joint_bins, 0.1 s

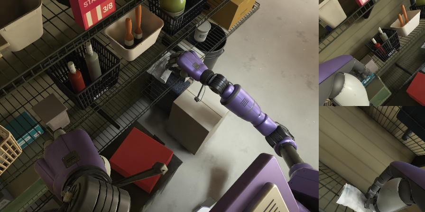R joints 52 38 -22 96 26 -36 20, 1075 -429 675, 66 11 -75, 73 13 67, 0, tips 26 71 219, 37 93 221, 7 88 219, -22 88 213, -49 92 191. L joints 152 40 -72 97 98 -112 59, 642 280 1238, 0 0 -100, -100 0 0, 168, tips 26 19 216, 37 -182 218, 7 -183 219, -22 -184 213, -49 -181 180. Torso joints 131. Camera 409 283 1994, 33 -33 -88, -60 -79 7

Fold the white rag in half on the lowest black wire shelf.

128 128 128 128 129 128 128 0 128 128 128 128 128 128 128 128 128 128 128 128 128 128 128 128 128 128 128 128 128 128 255 128 128 128 128 128 128 128 128 128 128 128 128 128 128 128 128
